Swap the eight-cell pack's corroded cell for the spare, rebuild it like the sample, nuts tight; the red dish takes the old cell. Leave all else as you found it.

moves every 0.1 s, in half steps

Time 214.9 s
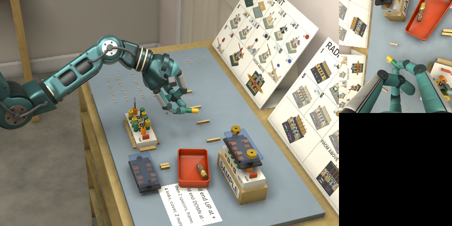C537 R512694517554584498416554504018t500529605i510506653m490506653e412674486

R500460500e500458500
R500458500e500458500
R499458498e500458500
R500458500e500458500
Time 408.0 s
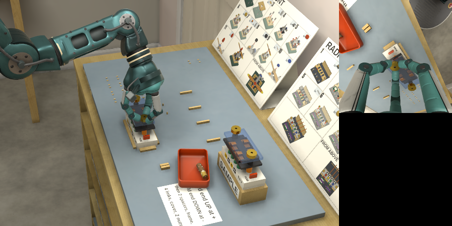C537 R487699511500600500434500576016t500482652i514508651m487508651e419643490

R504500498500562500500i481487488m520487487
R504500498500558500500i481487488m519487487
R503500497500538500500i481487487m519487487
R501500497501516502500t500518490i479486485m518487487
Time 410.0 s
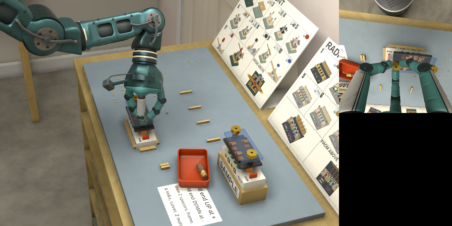C537 R488700510500600500513500599016t500484651i516509652m488507651e433631496

Rt501516492i477483484m518490489
Rt501516492i477483484m518490489
Rt501516491i477483484m518490489
R499500503500500500500t500508496i488491493m509495495
R497500503t500501500i499500500m501500500
R497500503500496500500t500499500i501500500m499500500
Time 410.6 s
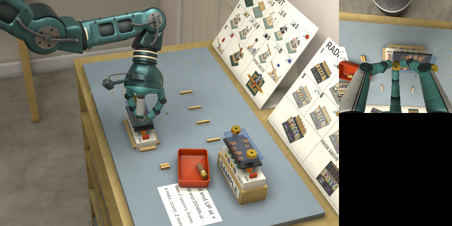C537 R488699510500600500514500599018t500483651i517510652m487508651e433631496

R497500503500492500500t500499500i501501500m499501500
R496500502500472500500t500499499i501501499m499501499
R496500502500440500500t500498499i502501499m498501499
R496500502500418500500t500497499i502501500m497502500
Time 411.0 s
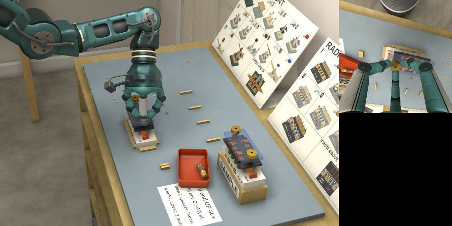C537 R487700511499600500491500600023t500480651i519511652m485509651e429635495

R498498501500412500500
R499498498500412500500
R499500498500410500500t500499501m497502501
R499500498501430497500t500499501i501501500m497502501
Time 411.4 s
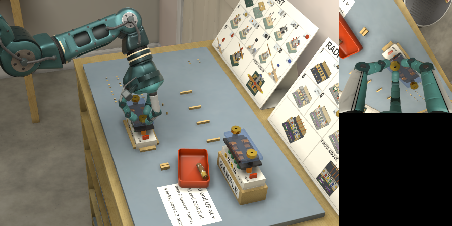C537 R487699511499600500432499573027t500478651i520511652m482510652e419643490

R500500500501466497500t500499501
Rt500499501
Rm499501500
hold
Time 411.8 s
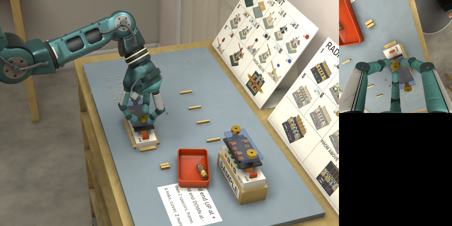C537 R487699511500600500421500562031t500476652i521512652m480512652e416645488

Rt500505500i496498500m504497500
R499500498500502500500t500511500i491495500m510494500
R499502498500506500500t500508500i493496500m507496500
R499502498500508500500t500504497i494497497m505497497
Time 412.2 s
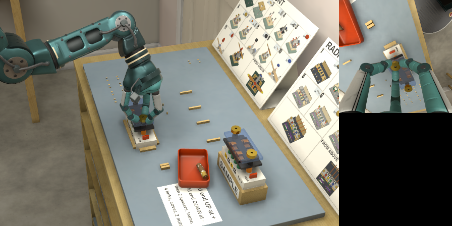C537 R487699510500600500423500563019t500482654i516509653m485509653e416645488

R497504499500528500500t500510493i487492491m513493491
R497504499499560503500t500517490i479488486m521488485
R500502500499582503500t500518491
R498500501500588500500t500516492i479488487m519489488
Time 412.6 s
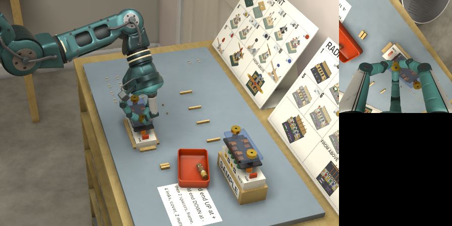C537 R487700510500600500452500588017t500483651i515509651m486508650e422640492

R498500501500576500500
R498498501500554500500i481489488
R500500500500538500500m521488487
R501500497500532500500
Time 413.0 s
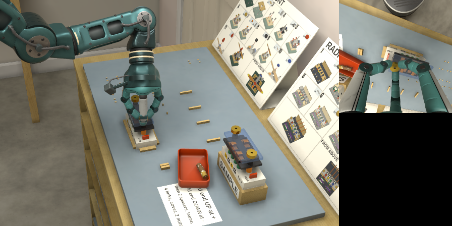C537 R487700511500600500493500600016t500482652i513508650m485508651e428635495

R500500496501530502500i483490489
R498500496501530502500
R498500496498524501500
R497500499498514501500
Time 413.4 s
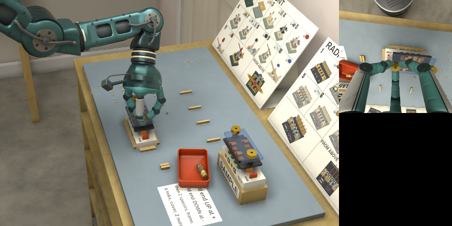C537 R487700510500600500513500599017t500484651i515509651m486508651e432632496

R498500501i480488488m519488488
hold
hold
R498500501502500499500t500508496i489494494m510494494
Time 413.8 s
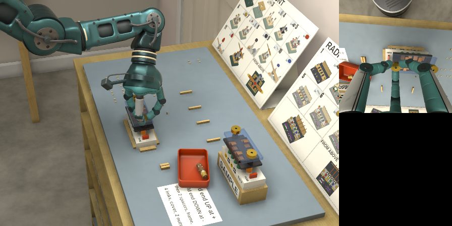C537 R487700510500600500515500599017t500484651i515509651m486508651e433631496

Rt500501500i499500500m501500500
Rt500499500i501500500m499500500
Rt500498500i501501500m499501500
R498498501t500498499i502501499m499500499
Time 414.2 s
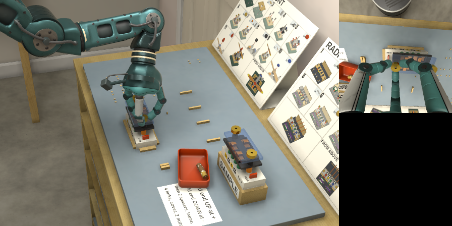C537 R487700510500600500515500599022t500481652i517510651m483510651e432632496

R499494503500498500500t500498500i502501500m499501500
R502486504503492497500t500491500i508505501m493504500
R502480505505486491500t500485501i513507502m485508501
R501474508508478488500t500482501i516510501m483510501
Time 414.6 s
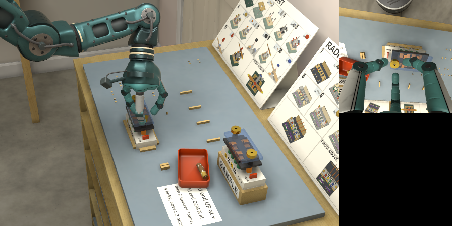C537 R487697511504600503507497600045t500469652i526515652m473515652e430634495

R498468510509472485500t500485501i514508501m486508501
R494460505507468481500t500491500i509505500
R489456500506468480500
R482452495504468480500t500498500
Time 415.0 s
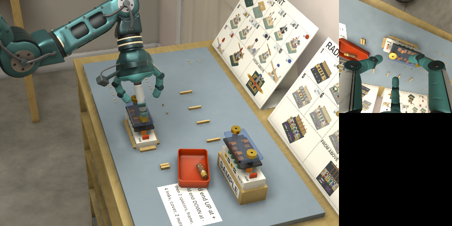C537 R486688512516598511483492598069t500457652i537521652m463521653e420642490

R476446491502468479500
R471440484501468478500
R466438478499470478500
R463440475497474479500
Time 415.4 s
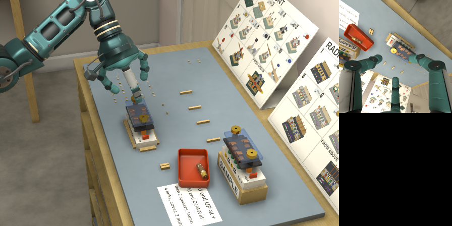C537 R479675508528595516460497592070t500457653i537522652m463521653e408649484

R464442474495478480500
R468452477497482484500
R476464480497486488500
R486480489
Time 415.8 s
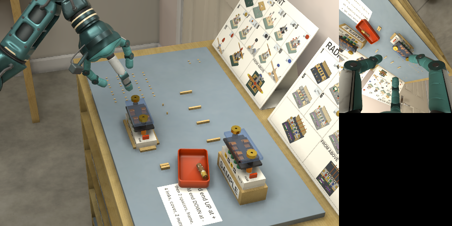C537 R473665504536592517449504586070t500457653i537522652m463521653e400652480

R497492497499498498500
hold
hold
hold
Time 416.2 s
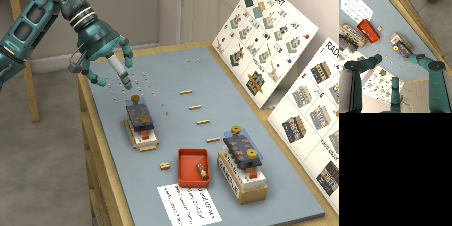C537 R473665504537591517449504586070t500457653i537522652m463521653e399652479

hold
hold
hold
hold
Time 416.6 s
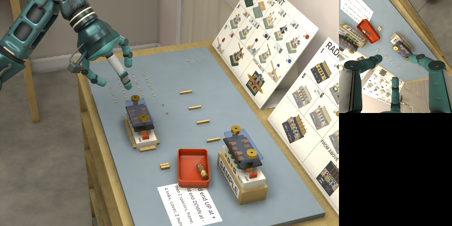C537 R473665504537591517449504586070t500457653i537522652m463521653e399652479

hold
hold
hold
hold
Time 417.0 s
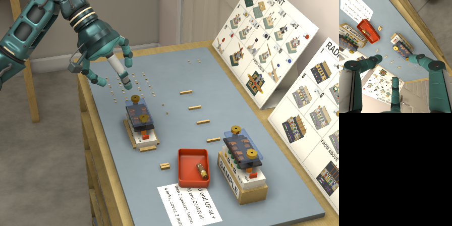C537 R473665504536591517449504586070t500457653i537522652m463521653e399652479

done
